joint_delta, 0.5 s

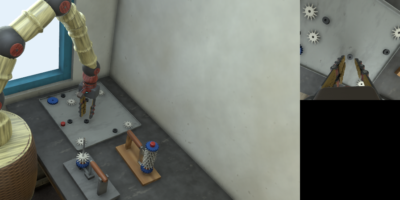R joints -13 27 23 107 0 24 -20, 518 115 66, -1 -1 -100, 56 -83 0, 34. Torso joints 289. Base. Camera -174 -1085 1295, 53 58 -62, 81 -56 17

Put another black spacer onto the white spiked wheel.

R499506502495509492492500 B500500500
